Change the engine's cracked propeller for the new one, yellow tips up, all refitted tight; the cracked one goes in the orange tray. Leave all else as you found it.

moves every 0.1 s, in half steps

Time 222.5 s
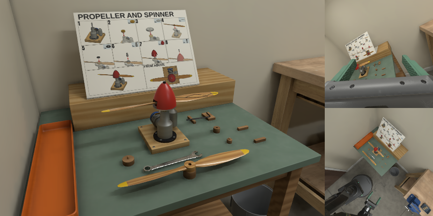C525 R645505350450513586580544540110e626422271

R498500501
B505501503
B516504512
R497500503 B531507522
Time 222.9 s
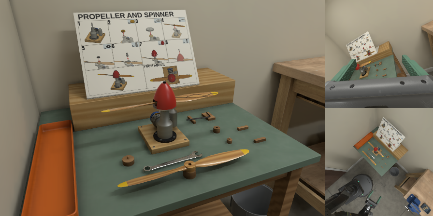C525 R642505354448512585579544542110e624422273

B544511532
B553513538
B555514540
B552513537
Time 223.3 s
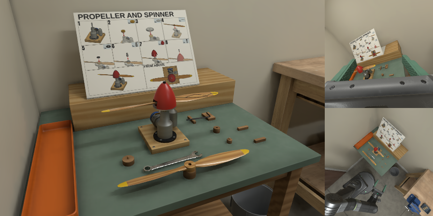C525 R620505378439513578574544551110e613422294

B544511532
B532508524
B517504513
hold
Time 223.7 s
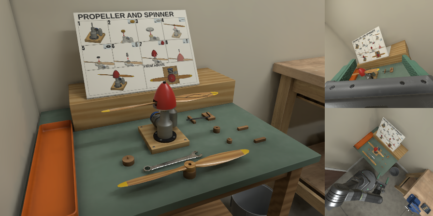C525 R607505389434513574571544555110e603422307

hold
hold
hold
hold
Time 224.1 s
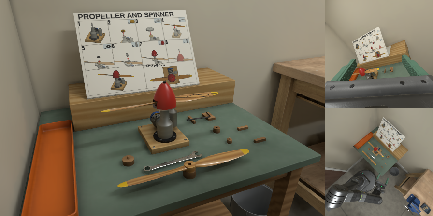C525 R608505388435513575571544555110e603422307

hold
R496500500499500498460
R477506501497496493460
R450514506493492483460
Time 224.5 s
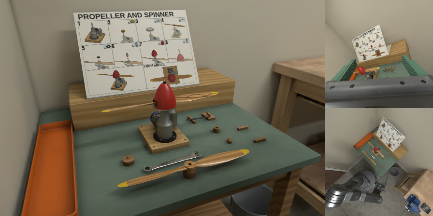C525 R604506389434516573572542556108e602422306

R421524509487486473500
R401530511483482464460
R392534511481482460460
R392534511480482458472
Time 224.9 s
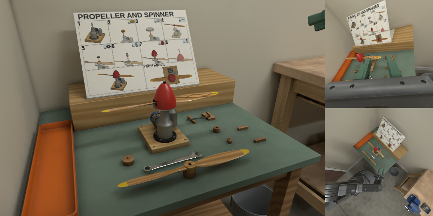C525 R586512391432539563574532560037e593421298

R396532511481482460500
R399530512481482460500
R398532510481482460500
R398530510482480462500
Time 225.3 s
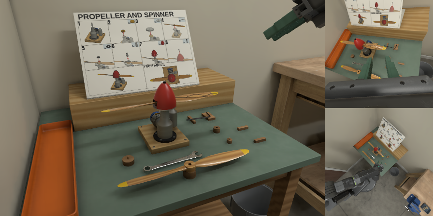C525 R561520394442569544572518567030e593421294

R397530513481480460500
R391532513480480458500
R384532514480480457500
R384534512479478455500
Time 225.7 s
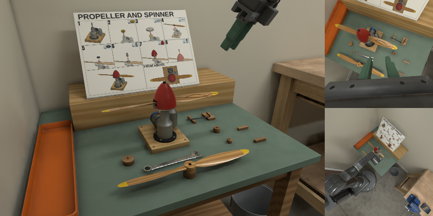C525 R541526397459587526566509575030e587422308

R386532513479478455500
R386532513479478455500
R389532514480480457500
R397538513483482466500
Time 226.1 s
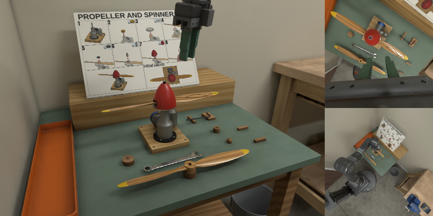C525 R513534401492600505553500585030e565429327

R410542512487486475500
R436540507493494488500
R458536504498498496500
R483520501
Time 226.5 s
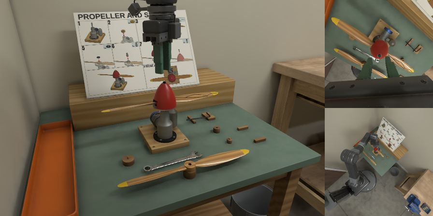C525 R501542403501600500549500587030e549439337

hold
hold
hold
R502498499
R504496498
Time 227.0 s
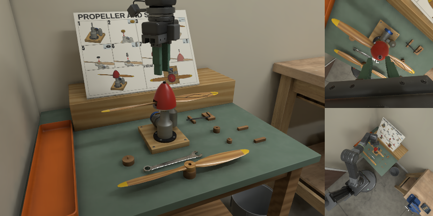C525 R500543403500600500549500587030e548439337

hold
hold
hold
R506516500500500500488
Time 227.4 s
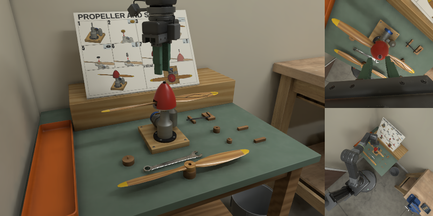C525 R500543403500600500549500587030e548439337

R511532500
R511536500
R508526499
R504512498
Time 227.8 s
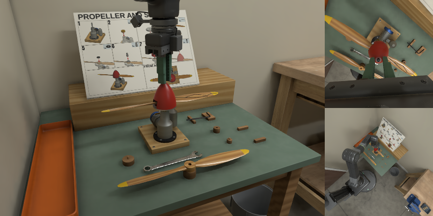C525 R502550403500600500549500587018e547441339

R501502497
hold
R504498498500500500482
hold
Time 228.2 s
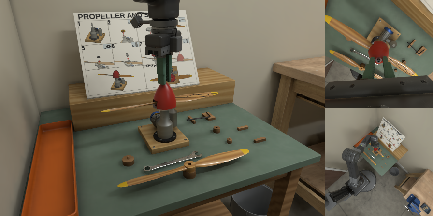C525 R501550403500600500549500587018e547441339

R502500499
hold
hold
hold
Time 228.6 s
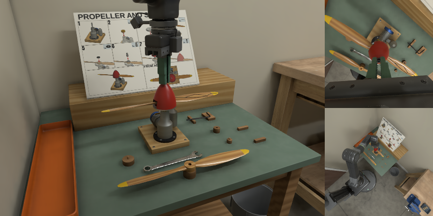C525 R501550403501600500549500587007e546441339

R502498499501494502500
R502498499501456502500
R502498499500414500500
R504498498500394500500
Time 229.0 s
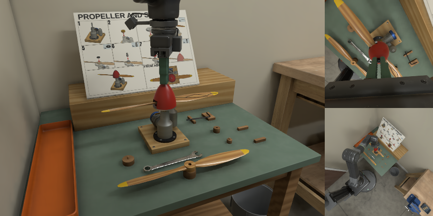C525 R501550403500600500509500600007e547441339

R504498498500390500500
R504498498500390500500
R504498498500390500500
R504498498500390500500
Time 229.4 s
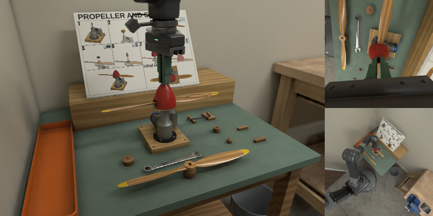C525 R501550403500600500433500574007e547441339

R502498499500392500500
R503496501500392500500
R503496501500390500500
R503496501502390499500
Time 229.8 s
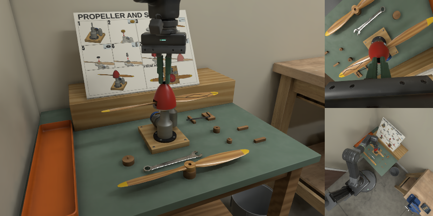C525 R501550403500600499400500503007e547441339

R502496499502390499500
R502496499502390499500
R502496499500390500500
R502496499500392500500
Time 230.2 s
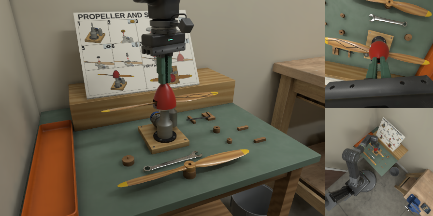C525 R501550403500600500430500429007e547441339

R502496499500392500500
R502496499500390500500
R502496499500398500515
R502496499501436502511
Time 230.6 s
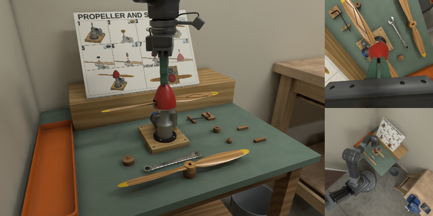C525 R501550403500600500491500400007e546441339

R502498499501476502500
hold
R504498498
hold
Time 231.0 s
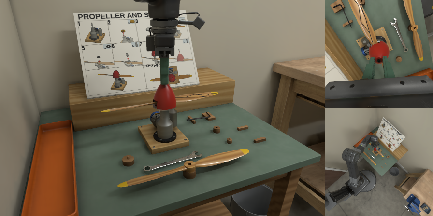C525 R501550403500600500502500400018e547441339

hold
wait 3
R502498499500546500500
R502498499500590500500
R502498499500608500500
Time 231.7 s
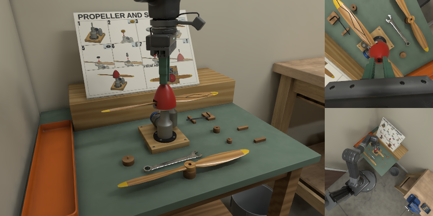C525 R501550403500600500479500402018e547441339

R501498497500610500500
R501498497500610500500
R502498499500610500500
R504500498500610500500
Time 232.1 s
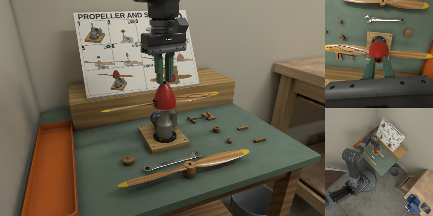C525 R501550403500600500410500457018e547441339

R504500498501610502500
R502498499501610502500
R502496499500610500500
R502498499500608500500
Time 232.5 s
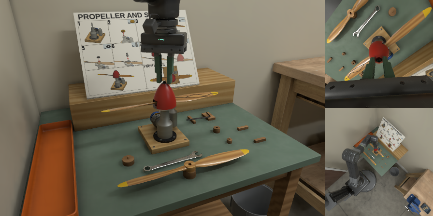C525 R501550403500600500404500527018e547441339

R502498499500608500500
R504498498501610502500
R504498498501610502500
R501498497500610500500
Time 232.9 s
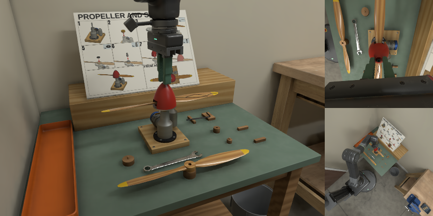C525 R502550403500600500463500593018e547441339

R501498497500610500500
R502500499500610500500
R504498498501602502500
R502498499501564502500
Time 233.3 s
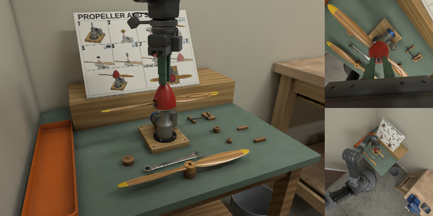C525 R501550403500600500532500595018e547441339

R502498499500524500500
hold
R502498499500498500482
hold
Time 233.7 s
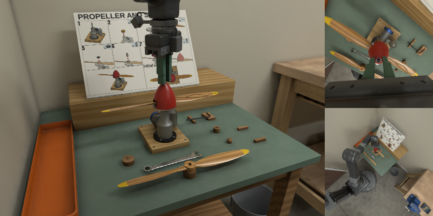C525 R501550403500600500550500587018e547441339

hold
hold
hold
hold
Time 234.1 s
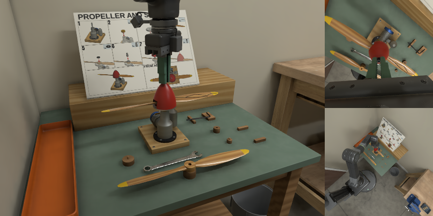C525 R501550403500600500549500587007e547441339

R504498498500494500500
R504498498500454500500
R504498498500412500500
R504498498500392500500
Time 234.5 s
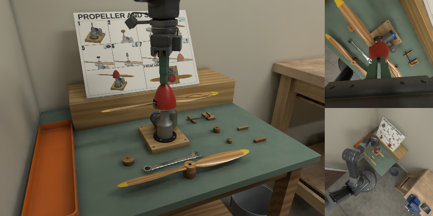C525 R501550403500600500508500600007e547441339

R504498498500390500500
R504498498500388500500
R504498498500388500500
R504498498500388500500
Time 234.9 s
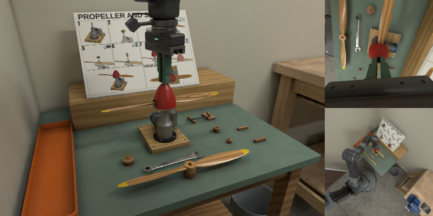C525 R501550403500600500432500573007e547441339

R502498499500388500500
R502498499500388500500
R504498498500388500500
R504498498500388500500
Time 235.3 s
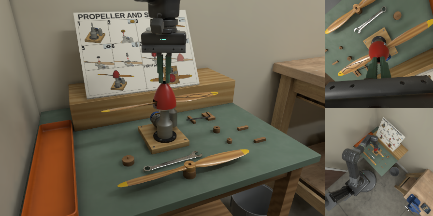C525 R501549403500600500400500499007e547441339

R504500498500388500500
R502500499500388500500
R502498499502388499500
R504500498502390499500
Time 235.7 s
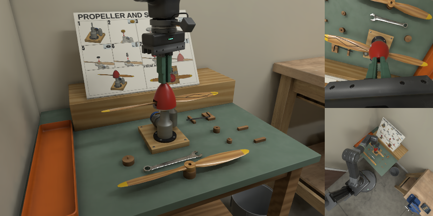C525 R501549403500600500434500425007e547441339

R504500498500390500500
R502500499500388500500
R502500499500388500500
R504500498500388500500
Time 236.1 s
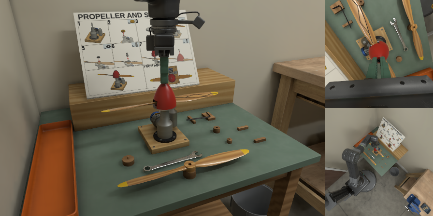C525 R501549403500600500500500400007e547441339

R504500498500388500500
R504500498500388500500
R502500499500388500500
R502500499500388500500
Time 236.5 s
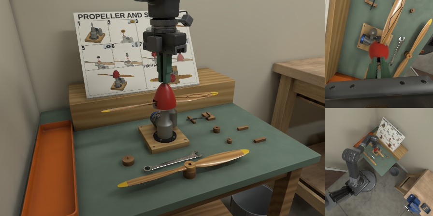C525 R501549403500600499581500441007e547441339

R504498498502388499500
R504500498503388501500
R504500498500388500500
R504500498500388500500
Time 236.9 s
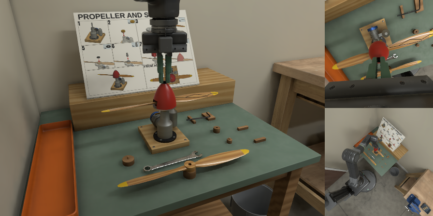C525 R501549403500600500598500520007e547441339

R504500498500396500514
R504500498500434500511
hold
hold
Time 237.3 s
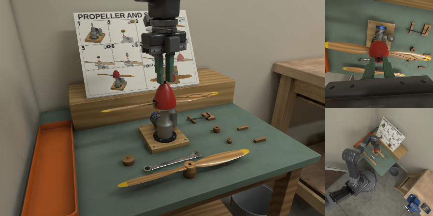C525 R502549403500600500583500556018e547441339

R502498499
hold
hold
hold
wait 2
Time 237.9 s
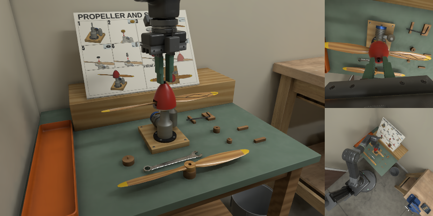C525 R502549403500600500583500556018e547441339

R502498499500546500500
R502498499500592500500
R502498499500610500500
R502498499500612500500
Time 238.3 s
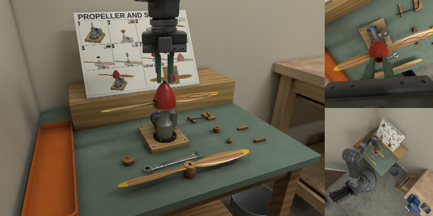C525 R501549403500600500600500495018e547441339

R501500497500612500500
R503500497500612500500
R504498498500612500500
R502498499500612500500
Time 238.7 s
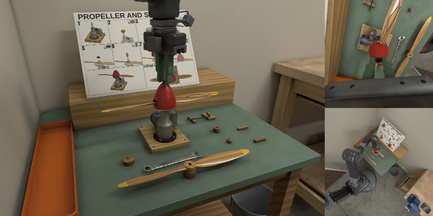C525 R502549403500600500564500423018e547441339

R502498499500612500500
R502498499500612500500
R502498499500612500500
R502498499500610500500
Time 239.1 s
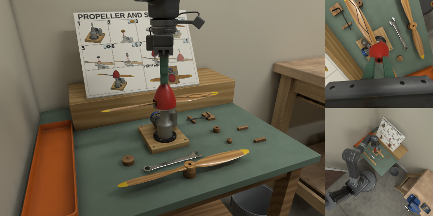C525 R501549403500600500486500401018e547441339

R502498499500610500500
R504498498500612500500
R503498497500612500500
R501498497500612500500
